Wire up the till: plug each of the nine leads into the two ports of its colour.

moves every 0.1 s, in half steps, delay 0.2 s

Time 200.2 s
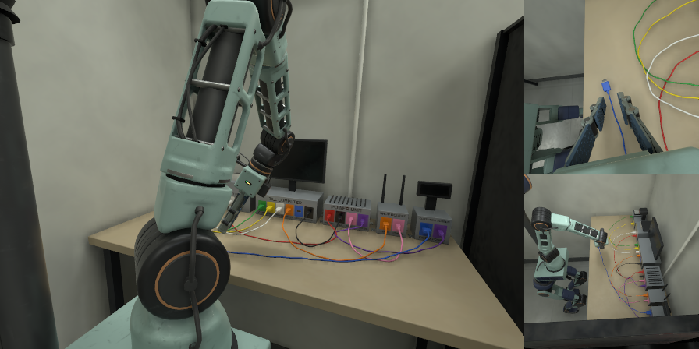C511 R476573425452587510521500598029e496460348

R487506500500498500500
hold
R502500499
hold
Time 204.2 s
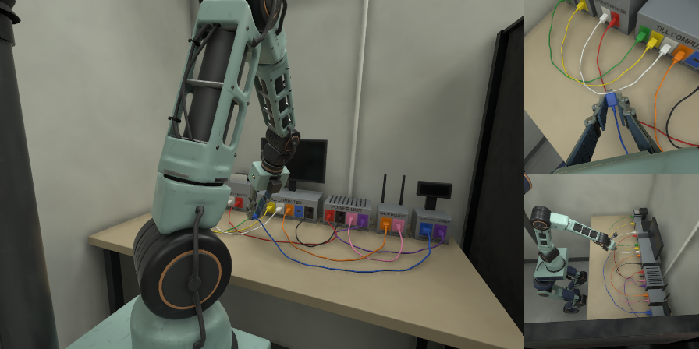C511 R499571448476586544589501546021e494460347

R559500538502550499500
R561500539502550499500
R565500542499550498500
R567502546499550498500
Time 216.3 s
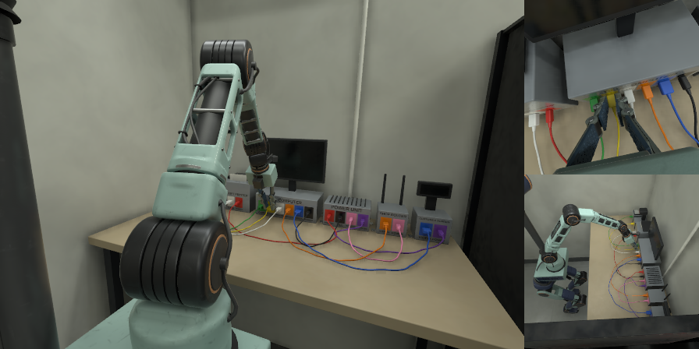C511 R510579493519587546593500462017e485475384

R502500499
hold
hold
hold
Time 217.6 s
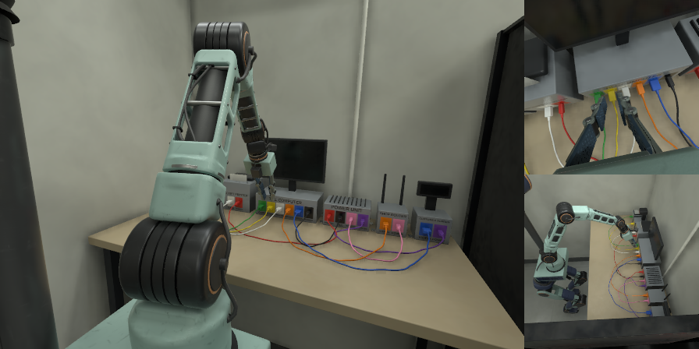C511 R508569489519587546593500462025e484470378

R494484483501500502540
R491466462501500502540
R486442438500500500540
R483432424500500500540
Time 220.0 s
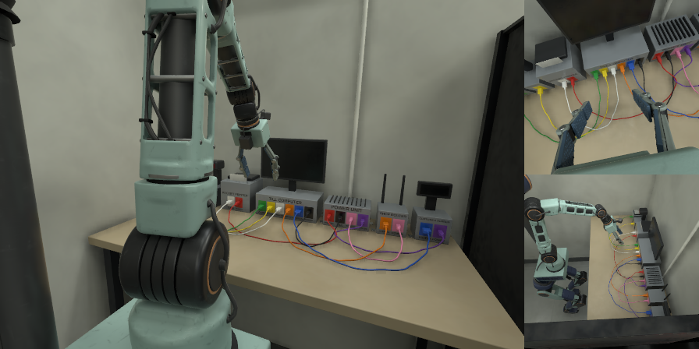C511 R501542459519586547593500462090e478457343

done
